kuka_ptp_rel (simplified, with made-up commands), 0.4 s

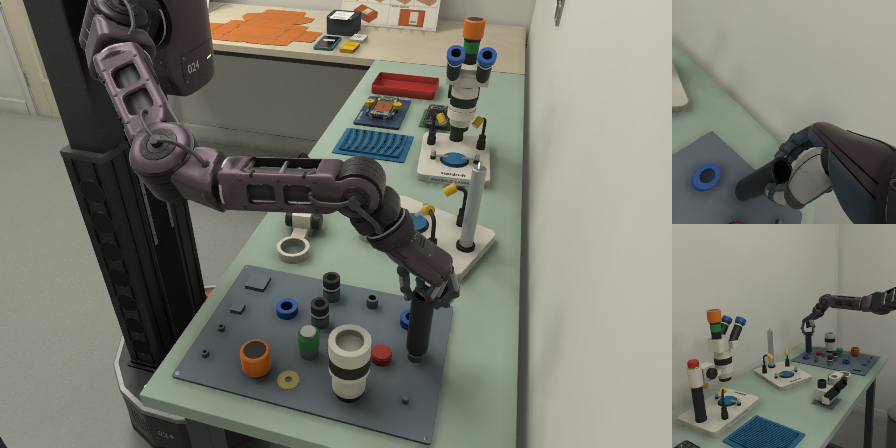R joints 59 46 -50 61 60 -57 6, 637 -350 122, 0 0 -100, 100 4 0, 27, tips 13 18 104, 21 58 106, 5 59 105, -8 33 50, -18 33 45. Torso joints 693. Base. Camera 672 -918 651, -23 78 -59, 96 28 0

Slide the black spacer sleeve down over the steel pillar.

PTP_REL {A1 8.04, A2 -3.27, A3 -2.23, A4 2.66, A5 5.89, A6 -7.38, A7 -7.03}
GRIP(12.3)
SET_thumb({thumb_x 1.1, thumb_y 5.2, thumb_z -2.2})
SET_index({index_x -1.1, index_y -1.6, index_z -0.6})
SET_middle({middle_x -0.2, middle_y -2.1, middle_z -1.1})
SET_ring({ring_x 0.2, ring_y 1.2, ring_z -2.4})
SET_little({little_x -0.4, little_y 1.1, little_z -1.1})
